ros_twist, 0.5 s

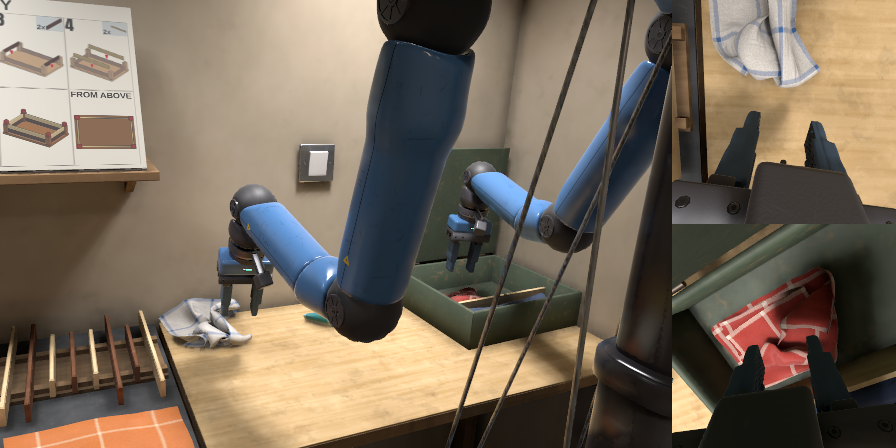R 595 -305 107, 11 3 -99, -28 -96 -6, 42. L 536 269 108, 31 0 -95, -17 -98 -6, 44. Base. Camera -424 577 549, 85 -45 -26, -45 -89 5

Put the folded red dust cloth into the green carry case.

right_twist: {linear: {x: -0.003, y: -0.061, z: -0.020}, angular: {x: 0.04, y: -0.02, z: -0.59}}
right_gripper: {position: 0.038}
left_twist: {linear: {x: 0.000, y: 0.000, z: 0.000}, angular: {x: 0.00, y: 0.00, z: 0.00}}
left_gripper: {position: 0.044}
cmd_vel: {linear: {x: 0.000, y: 0.000}, angular: {z: 0.000}}
